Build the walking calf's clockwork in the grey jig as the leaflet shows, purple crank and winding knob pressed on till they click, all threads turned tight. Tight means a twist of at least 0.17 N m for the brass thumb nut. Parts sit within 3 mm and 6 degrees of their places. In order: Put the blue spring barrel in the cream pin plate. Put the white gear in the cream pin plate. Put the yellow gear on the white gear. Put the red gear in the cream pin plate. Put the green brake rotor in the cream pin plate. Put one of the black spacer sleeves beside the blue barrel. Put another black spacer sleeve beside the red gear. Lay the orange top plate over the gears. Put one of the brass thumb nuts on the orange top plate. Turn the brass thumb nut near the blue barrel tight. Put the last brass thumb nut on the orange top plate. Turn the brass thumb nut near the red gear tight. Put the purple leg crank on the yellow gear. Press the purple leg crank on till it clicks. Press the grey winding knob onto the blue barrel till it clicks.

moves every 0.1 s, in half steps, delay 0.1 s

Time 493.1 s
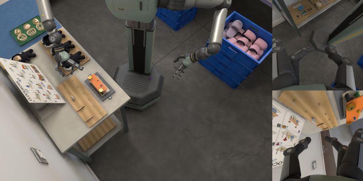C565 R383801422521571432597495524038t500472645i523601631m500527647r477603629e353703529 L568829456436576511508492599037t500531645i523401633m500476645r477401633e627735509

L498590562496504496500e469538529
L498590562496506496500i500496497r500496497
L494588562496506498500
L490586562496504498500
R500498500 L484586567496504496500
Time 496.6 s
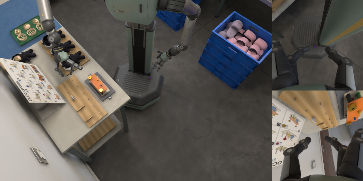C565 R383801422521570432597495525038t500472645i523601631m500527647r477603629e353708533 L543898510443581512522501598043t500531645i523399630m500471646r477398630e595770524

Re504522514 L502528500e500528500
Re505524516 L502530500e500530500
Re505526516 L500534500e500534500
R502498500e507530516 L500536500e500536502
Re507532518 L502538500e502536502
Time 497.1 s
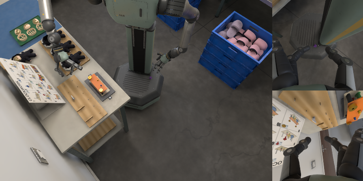C565 R383801422521570432597495525038t500472645i523601631m500527647r477603629e355715537 L543906510442581512522501598043t500531645i523399630m500471646r477398630e595778524

Re507534516 L502540500e502540502
Re507536516 L500540500e500540500
Re506536514 L500542500e500540500
R502496500e506536514 L500544500e500542500
Re506540514 L502544500e500544500
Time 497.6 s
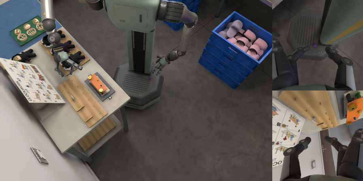C565 R383800422521570432597495525038t500472645i523601631m500527647r477603629e356723540 L543917510443581512522501598043t500531645i523399630m500471646r477398630e595788524

Re504540510 L502544500e500542500
Re504540508 L502546498e498544498
Re504540508 L500546500e498544498
Re502542506 L500546500e498544498
Re502540504 L500546500e498544498
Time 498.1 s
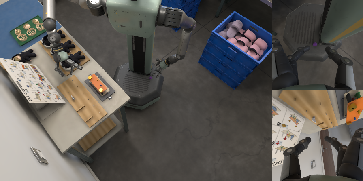C565 R383800422521570432597495525038t500472645i523601631m500527647r477603629e358736544 L543930510443581512522501598043t500531645i523399630m500471646r477398630e594802524

Re502540504 L500546498e498544498
Re502542502 L500542498e500542500
R502498500e500542502 L502542500e500540500
Re500540500 L502540500e500538500
Re500540498 L500538500e500538502
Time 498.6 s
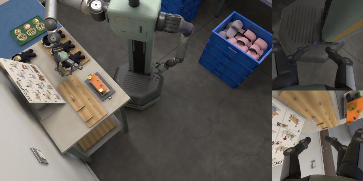C565 R383800422521570432597495525038t500472645i523601631m500527647r477603629e358745545 L543941510443581512522501598043t500531645i523399630m500471646r477398630e594812523

Re498542496 L500538500e502538504
Re498542496 L500538500e502538504
Re498542494 L502538500e504538504
R502498500e496544492 L502534500e504536506
Re496542492 L500532500e504534504
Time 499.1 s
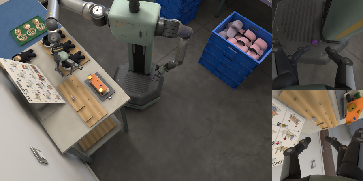C565 R383800422521570432597496525038t500472645i523601631m500527647r477603629e358756544 L543952510442581512522501598043t500531645i523399630m500471646r477398630e594823524

Re496534492 L500530500e502528502
Re496528492 L502528500e500526500
Re496524492 L502526500e500524500
R502500500e498522494 L500522500e500522500
Re498520494 L500520500e500520500
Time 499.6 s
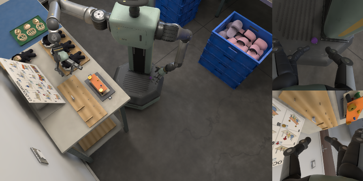C565 R383800422521570432597496525038t500472645i523601631m500527647r477603629e357767542 L543960510442581512522501598043t500531645i523399630m500471646r477398630e595832524

L500516500e500516500
L500514500e500512500
L502512500e500510500
L502508500
hold
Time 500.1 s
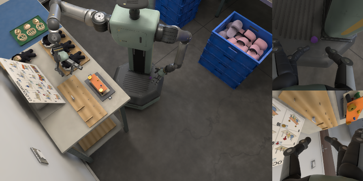C565 R383801422521570432597496525038t500472645i523601631m500527647r477603629e357770541 L543964509443581512522501598043t500531645i523399630m500471646r477398630e595835524

hold
hold
L486514496t500498500i500499499m500501500r500499499
L472526493498502500500t500495499m500507499
L466532491t500499500m500501500
L466534493t500495499i500499499m500507499r500499499
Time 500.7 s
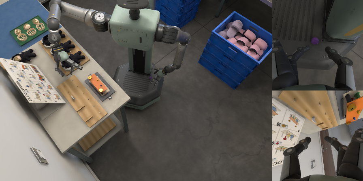C565 R383801422521570432597496525038t500472645i523601631m500527647r477603629e357770541 L539968508442581512523502597038t500529645i523399631m500474646r477399631e591840522

L468534497t500501501i500498498m500498501r500498498
L476530503
L488518502i500497497
Lt500501500m500498500r500497497
hold
